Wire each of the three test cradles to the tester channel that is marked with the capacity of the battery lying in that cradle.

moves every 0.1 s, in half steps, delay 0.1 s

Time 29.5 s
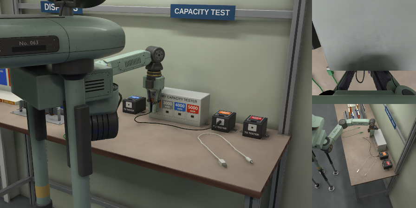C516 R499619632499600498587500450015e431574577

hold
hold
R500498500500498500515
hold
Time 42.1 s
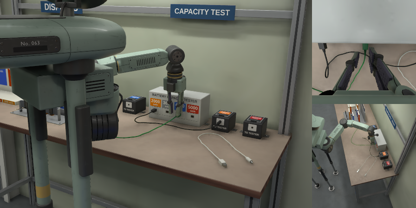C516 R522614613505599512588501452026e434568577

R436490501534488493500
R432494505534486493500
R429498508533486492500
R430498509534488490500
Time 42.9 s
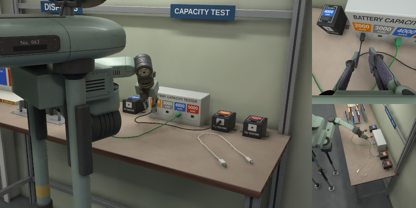C516 R494610615511579560595509471026e399569558

R422500512520488490500
R420502513510488491500
R416504514496488493500
R416506517483488493500
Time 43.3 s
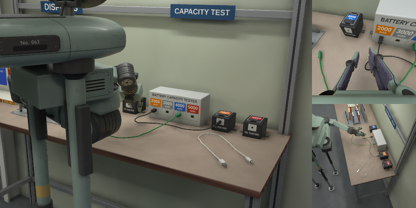C516 R478611617511568572598505480026e386576544

R421506517472488496500
R428506516466488498500
R431506516465488500500
R433506515465486500500
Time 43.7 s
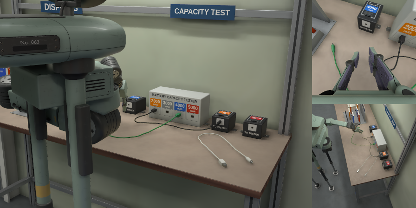C516 R461612621507580560599499489026e381576536

R436508515464488502500
R436508515464488502500
R436510515464486502500
R438510515464486502500
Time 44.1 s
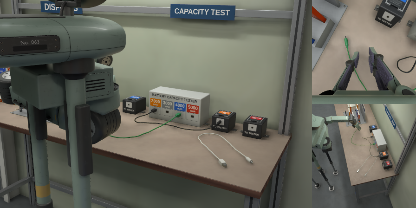C516 R447613624503593538600498498026e382573538

R445516514464486502500
R456522510466488501500
R471526507473490500500
R486524505479492500500
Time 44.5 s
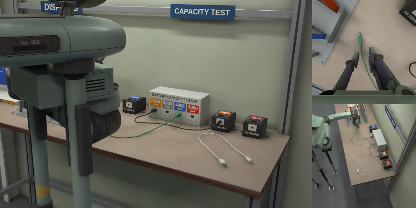C516 R435617627499599512600500508026e387571545

R493520504485494498500
R499514501492496500500
R500506500
hold
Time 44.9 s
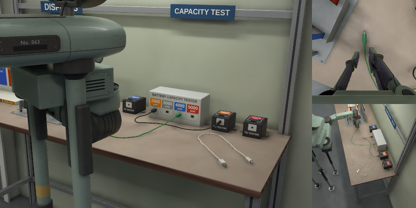C516 R433621628500600500599500513026e390573549

R500500500500500500500
R500500500
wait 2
R500502508
R498506518
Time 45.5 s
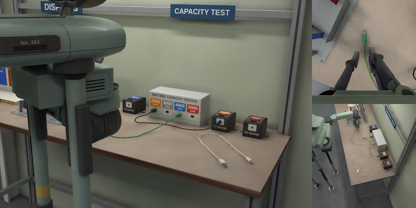C516 R433621628500600500599500513026e390572549

R497514530
R497520535501500499500
R497524527
R498524513
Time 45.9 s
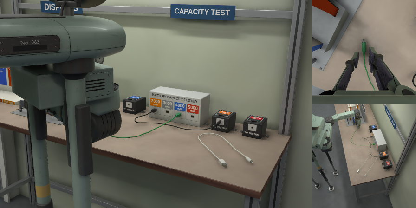C516 R433624634500600500599500513026e393574553

R500522506
R501516501
R500508500
hold
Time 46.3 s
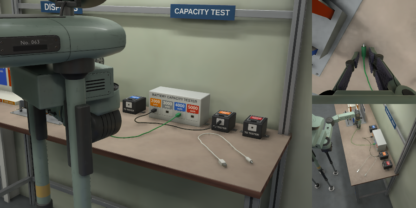C516 R433628635500600500599500513026e394576554

hold
R500500500500500500474
hold
hold
hold
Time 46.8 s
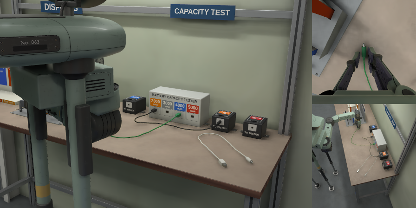C516 R433629635500600500599500513019e393576554

hold
hold
hold
hold
